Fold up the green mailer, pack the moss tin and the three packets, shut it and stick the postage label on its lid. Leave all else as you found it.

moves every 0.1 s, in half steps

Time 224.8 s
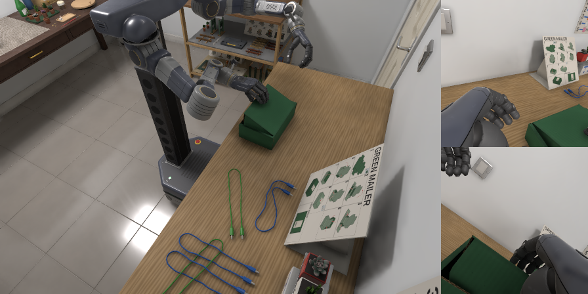C550 R533682465553579469568439459048t515515624i521578625m504578625r488579621l473581610e478642417 L572661500458570442425509565041t515481624i521425625m504425625r487424622l472422609e529645608

Ri500497499m500498500 L496498499
L496498499
hold
Ri500498500
R497500501504502506500
R496500500510502517500t499504500
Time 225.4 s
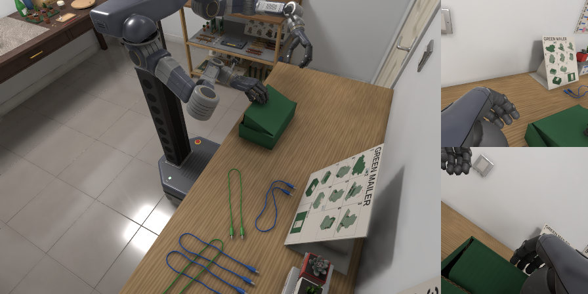C550 R533683466550582470569442457048t515515625i521578625m504578626r488579621l473581610e478642417 L572661500458570442425509565041t515481624i521425625m504425625r487424622l472422609e529645608

R493500501516502526500
R493502501517502528500e487500488
R492506503519502529500t500501500i500498501
R490508503519500529500t500498500m500497499
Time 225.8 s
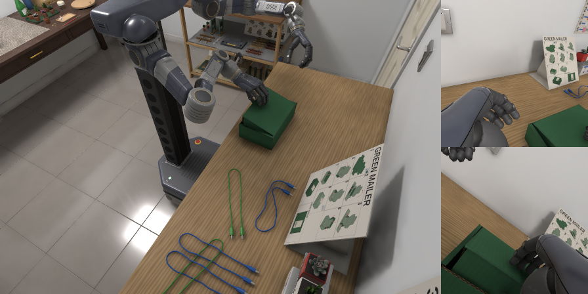C550 R532684467530593481579464450044t515519625i521577626m504579626r488579621l473581610e475642414 L572661500458570442425509565041t515481624i521425625m504425625r487424622l472422609e529645608

R490512504516500526500e488504491
R492518503513500520500e491504494
R495520502512500518500
R495522502511500515500t501499500i500500499m500498500
